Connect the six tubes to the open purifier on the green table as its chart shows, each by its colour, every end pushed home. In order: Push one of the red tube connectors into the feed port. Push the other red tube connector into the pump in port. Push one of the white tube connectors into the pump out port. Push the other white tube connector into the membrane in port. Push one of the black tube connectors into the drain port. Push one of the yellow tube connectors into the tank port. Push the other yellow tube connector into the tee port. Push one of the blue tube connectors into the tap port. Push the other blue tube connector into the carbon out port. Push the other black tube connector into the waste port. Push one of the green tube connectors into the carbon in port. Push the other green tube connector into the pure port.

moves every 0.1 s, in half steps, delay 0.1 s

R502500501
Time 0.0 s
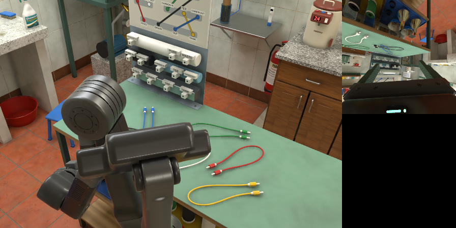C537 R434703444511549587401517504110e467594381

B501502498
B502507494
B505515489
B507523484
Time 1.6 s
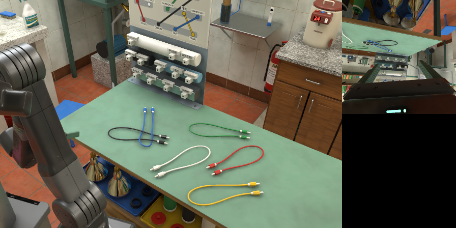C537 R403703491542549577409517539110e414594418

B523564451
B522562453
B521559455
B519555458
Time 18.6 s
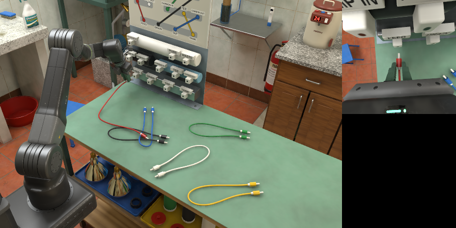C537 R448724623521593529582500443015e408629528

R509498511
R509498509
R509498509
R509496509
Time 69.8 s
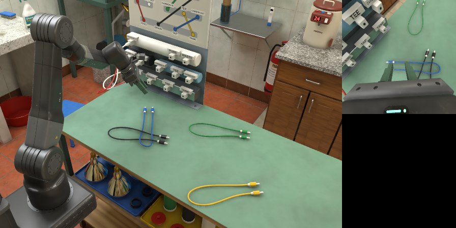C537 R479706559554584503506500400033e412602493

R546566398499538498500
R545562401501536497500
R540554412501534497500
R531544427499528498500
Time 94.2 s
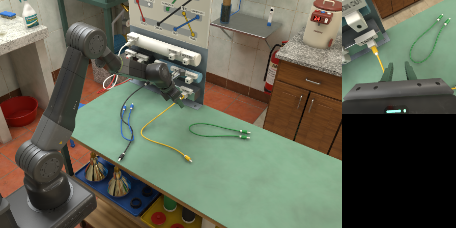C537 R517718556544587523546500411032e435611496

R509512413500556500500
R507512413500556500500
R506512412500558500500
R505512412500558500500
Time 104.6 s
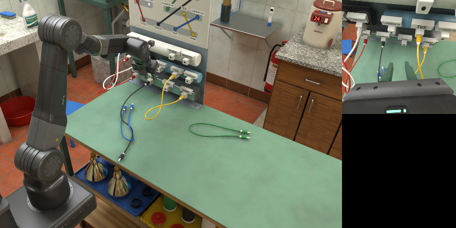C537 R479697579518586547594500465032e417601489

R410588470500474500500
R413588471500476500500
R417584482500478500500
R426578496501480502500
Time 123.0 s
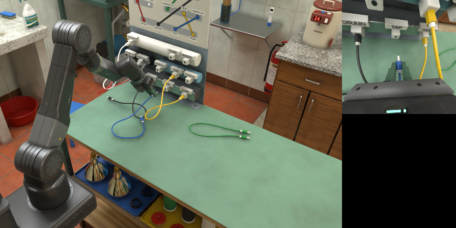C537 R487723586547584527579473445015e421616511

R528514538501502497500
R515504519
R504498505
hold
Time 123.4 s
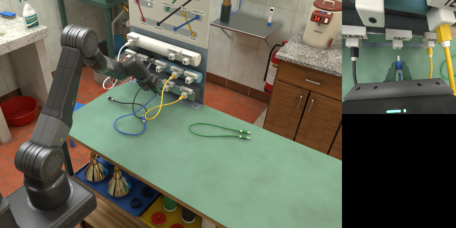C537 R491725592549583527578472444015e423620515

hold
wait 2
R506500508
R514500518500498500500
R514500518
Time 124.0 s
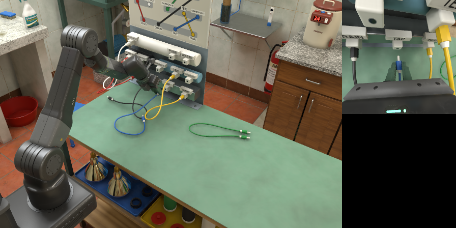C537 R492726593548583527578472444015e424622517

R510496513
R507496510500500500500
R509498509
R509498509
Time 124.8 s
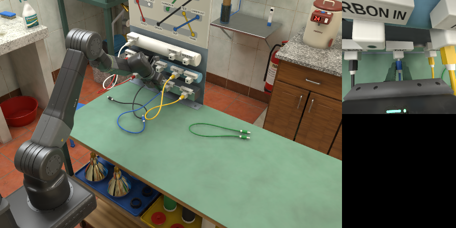C537 R496725599548584526579472445015e426626520

R513502520
R511502515
hold
hold
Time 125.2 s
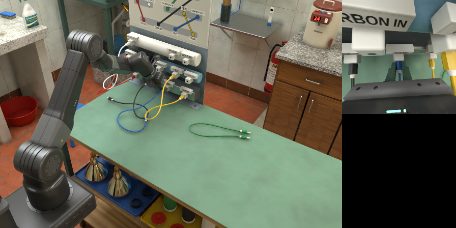C537 R496726600548584526578472444015e426627521

hold
hold
hold
hold
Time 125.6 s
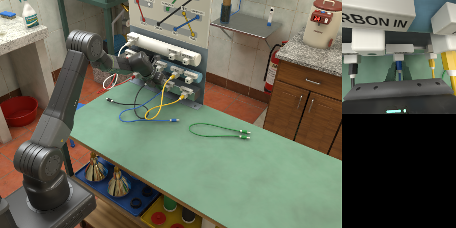C537 R496726600548584526578472444015e426627521

R505500506504498498500
R499500498502498499517
R499498498
R499498498
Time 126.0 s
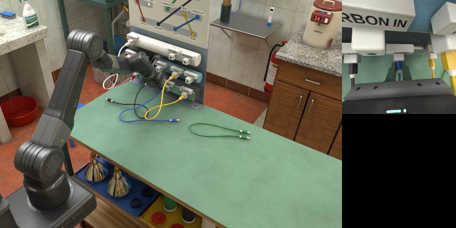C537 R496726600548584526579473445015e426627520

hold
R495494494
R482474484
R467454471
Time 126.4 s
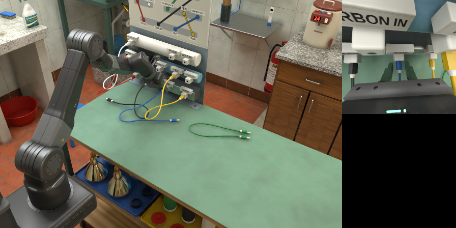C537 R496725599548584527579473445032e425624518

R454442455500500504500
R445440441498502510500
R439442427498504514500
R434446411497504519500
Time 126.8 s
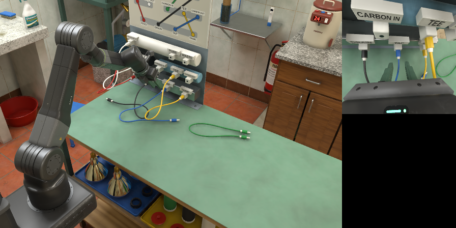C537 R487714591545585527579475445032e419614510

R428456403496502521500
R424470398495502524500
R420482395495502524500
R420490395495502522500
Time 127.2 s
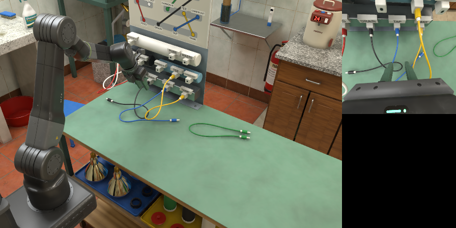C537 R471705570533591524581486443032e411601491

R425496402495502522500
R433500414496502520500
R447502432496500515500
R463502451497500512500
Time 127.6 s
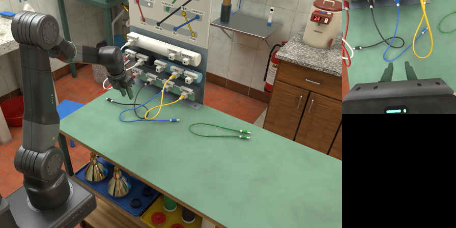C537 R454703548518596521582498442032e403593471

R482500475
R494500492
hold
hold
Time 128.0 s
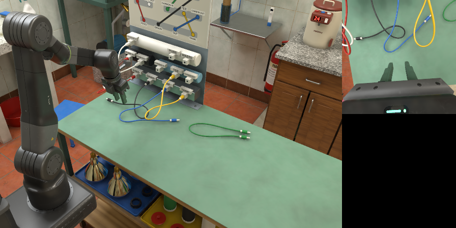C537 R450704543514597520582500442032e402592468

R528496503502510499500
R560494506505520496500
R587494507506530493500
R605492510507540492500
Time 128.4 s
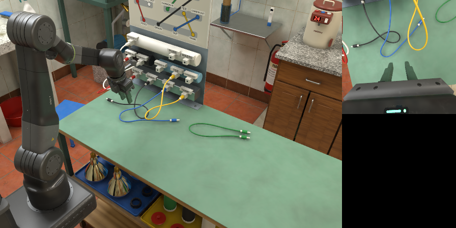C537 R462703544519596520573500432032e406593472

R618492513509544491500
R624492512508546490497
R628490511506546489497
R626492512505546487500
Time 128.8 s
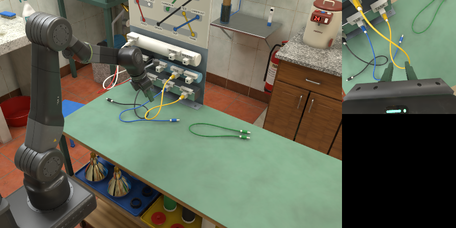C537 R485701547530594518549501413032e413596478

R614510515504544485500
R596532518504540485500
R562558521504530485500
R528576523503518488500
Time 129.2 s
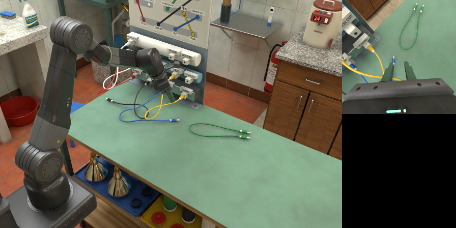C537 R510708551544589508518500402029e428606493

R506582524502512490500
R495580522501508493500
R487570519
R483558516501502497500
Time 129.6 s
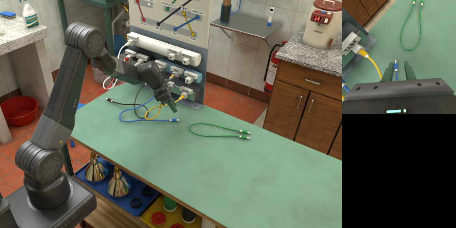C537 R510724556549587505511500401029e432613501

R481548511
R481540511
R488522508
R496508500
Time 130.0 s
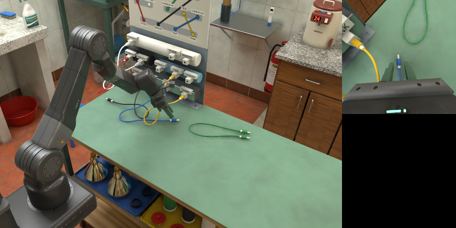C537 R506734559550587505511500401029e433618507

hold
hold
R506516499500500500503
R513534501500502500500
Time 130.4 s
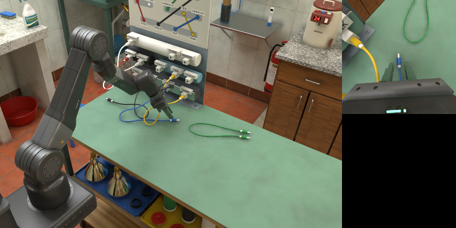C537 R507736558550587505511500401029e434620509

R515538500
R513528501
R506514499
hold
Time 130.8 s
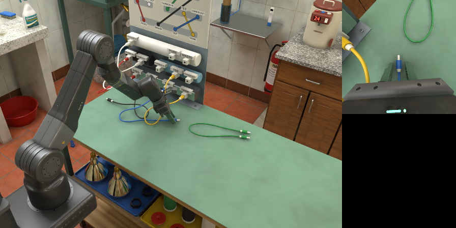C537 R510742559550587505510500400032e438624511

hold
R499498498500500500468
hold
hold
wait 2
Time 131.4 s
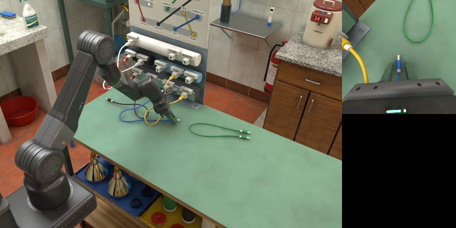C537 R510742559549587505510500400027e438624511

hold
hold
hold
R506470489500494500500
R511442480500486500500
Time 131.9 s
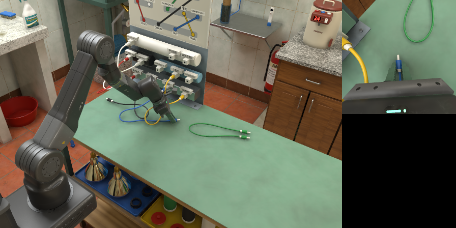C537 R510742558549587505511500401015e438622510

R509424472500480500500
R502416471500476500500
R488402473499470503500
R475390474499466503500
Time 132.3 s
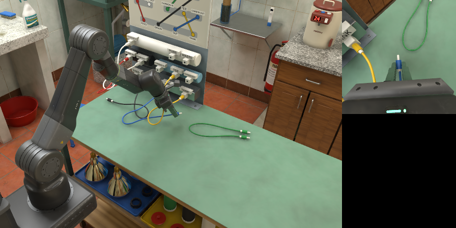C537 R511724553548587514527500404015e432610496

R464384474498462501500
R462386480498458501500
R469398494497452503500
R482420514497448503500
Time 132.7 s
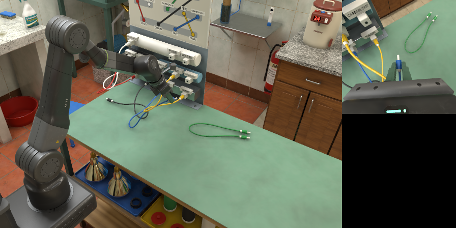C537 R504699548541587527555500416015e421598480

R513476549497452503500
R540528574497462503500
R552544582498474501500
R548532573500486500500
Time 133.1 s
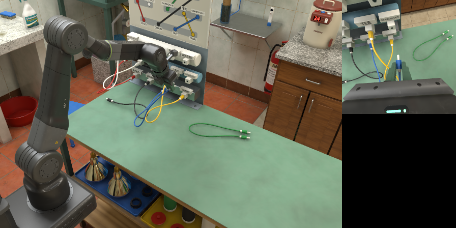C537 R507696558529589536577500437015e426602484

R540520561502494499500
R532512547
R518504525
R505500506
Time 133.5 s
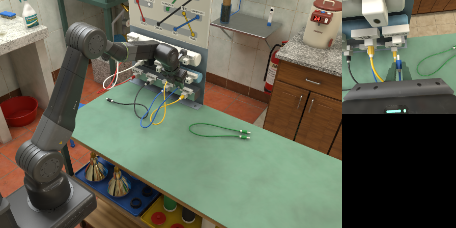C537 R516701572526589538582500442015e435611496

hold
hold
hold
R505498506498500501500
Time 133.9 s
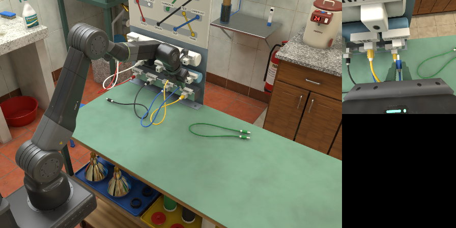C537 R517702573527589538581500442015e436612496

R509498516
R510498517
R508498512
R507498510
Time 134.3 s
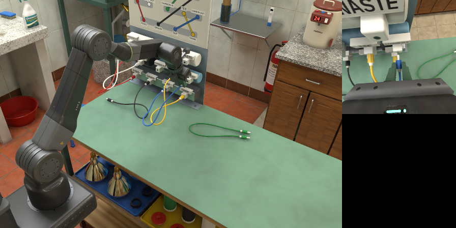C537 R519702576526589537581500442015e438615499

R507498510
R508498512
R508498512
R510500513501500497500
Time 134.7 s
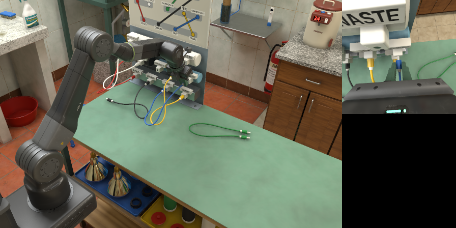C537 R521702579526589537581500442015e439617501

R512500517
R512502517
R513502520504500498500
hold
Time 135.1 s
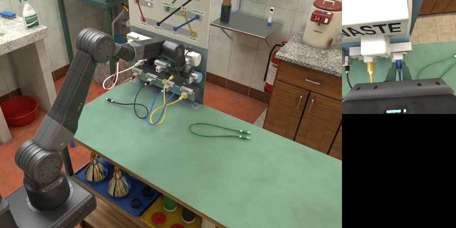C537 R522702581526589537582500442015e441619503

R510502513
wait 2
R504500505
R499498498501500497517
R497498497
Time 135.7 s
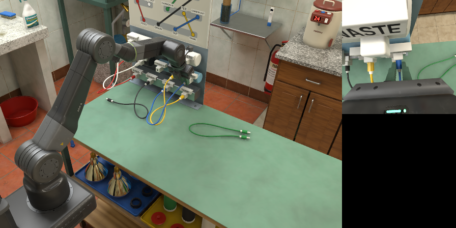C537 R522702581526589537582500442015e441619503

R497498497502500499500
hold
hold
hold
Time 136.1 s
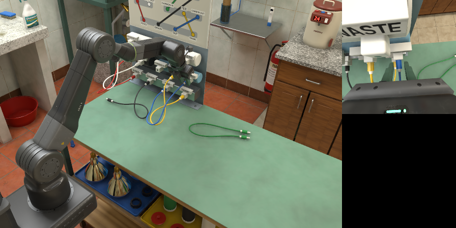C537 R522702580527589537582500442032e440618502

R497494497
R488474483
R475454469500498500500
R450448467500486500500
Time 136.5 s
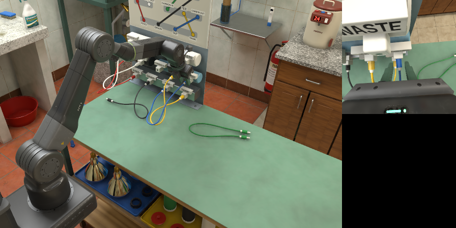C537 R521698578527589537582500442032e437614498

R424458473500472500500
R401472479502458499500
R384482482502446499500
R380488477500442500500
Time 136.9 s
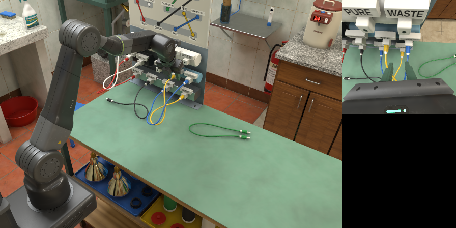C537 R506691573519589542591500459032e429606491

R382492467501440502500
R391498457503440501500
R399504455503440501500
R404514482502440504500
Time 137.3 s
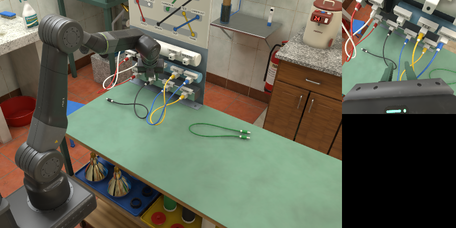C537 R481689566499588548600499503032e420598480

R408524515502440504500
R410536545503440503500
R411542562503442503500
R417550568501446502500
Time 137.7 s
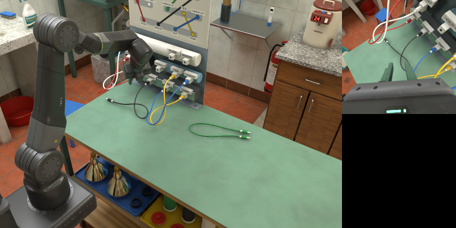C537 R460694568477587544589500546032e418599482

R423556567501454502500
R436560557502464504500
R446560546503474501500
R454562540503484501500
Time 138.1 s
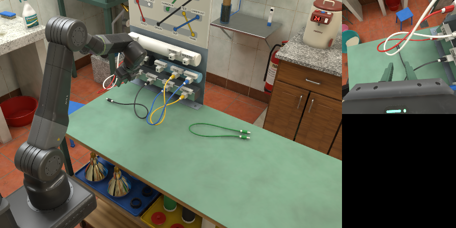C537 R442709584461586533565501576032e420609501

R459566536501488502500
R465570533500490500500
R466568533502492499500
R470556526
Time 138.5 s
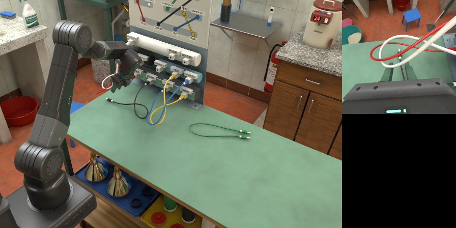C537 R434724593458586529557500582032e420617513

R480542520500496500500
R489522509
hold
hold
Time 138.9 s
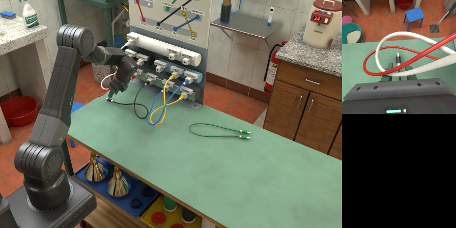C537 R430732597457586528555501583032e419621517

hold
hold
hold
R501498497
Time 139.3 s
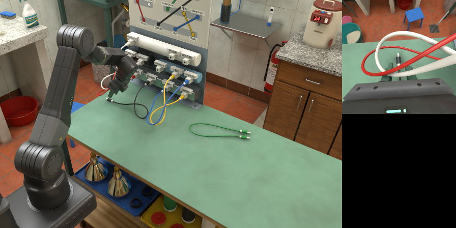C537 R430732597457586528555500583032e419621517

hold
R501498497
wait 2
R492518501499502498500
R483536506498502496500
R481536506
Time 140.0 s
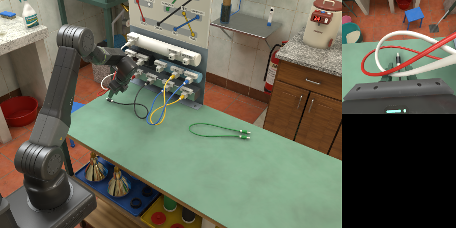C537 R429733597458586528556500583032e419622518

R486528504499500498500
R490524502
R491520504
R493512503
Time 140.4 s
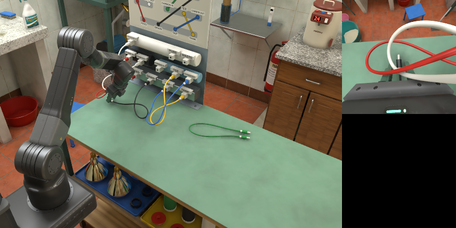C537 R426741598459587527556500583032e418625522

hold
hold
R501498497500500500468
hold
hold
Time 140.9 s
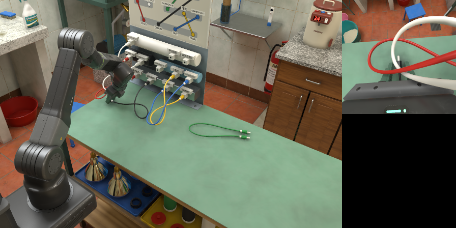C537 R425742599459587527556500583032e418626523

R499498498
hold
hold
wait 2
R511472491
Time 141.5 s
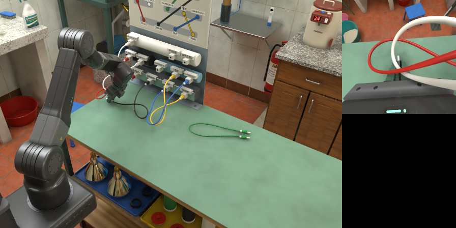C537 R425742599459587527556500583015e418626523

R524446480
R532432473501504497500
R533426470499508498500
R534416463500514500500
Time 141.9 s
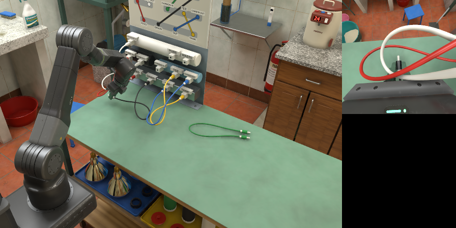C537 R431731595460587529558499582015e418618514

R539408456499520498500
R542402453497524499500
R542400453497528499500
R545400454497536499500
